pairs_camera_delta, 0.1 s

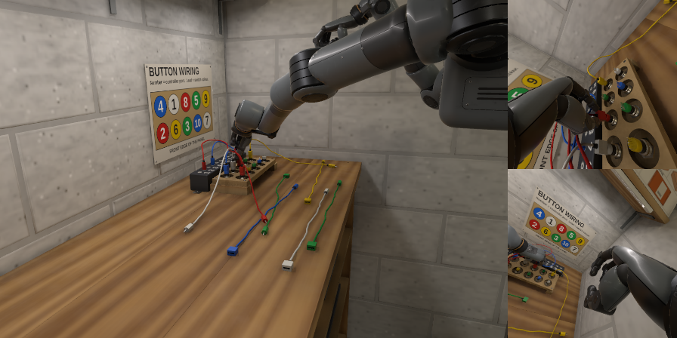R 242 -379 1189, -21 90 39, -84 -37 40, 8, tips 17 29 108, 25 64 109, 6 44 75, -13 40 67. L -53 -50 1232, -30 81 49, -5 50 -86, 2, tips 14 -33 124, 25 -60 125, 6 -44 75, -13 -40 67. Base. Camera 1226, -2 -96 -27

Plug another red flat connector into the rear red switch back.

R: position x=-2 y=+1 z=+4 rotation rx=-0.2 ry=+0.0 rz=-0.1 grip=+1 thumb thumb_x=+0 thumb_y=-1 thumb_z=+0 index index_x=+0 index_y=+0 index_z=+0 middle middle_x=+0 middle_y=+0 middle_z=+0 ring ring_x=+0 ring_y=+0 ring_z=+0 | L: position x=+2 y=+1 z=+3 rotation rx=-3.0 ry=+0.2 rz=-0.5 grip=-1 thumb thumb_x=+8 thumb_y=+0 thumb_z=+0 index index_x=+0 index_y=+2 index_z=+0 middle middle_x=+0 middle_y=+0 middle_z=+1 ring ring_x=+0 ring_y=+0 ring_z=+0 | base forward=+0 left=+0 turn_left=+0.0
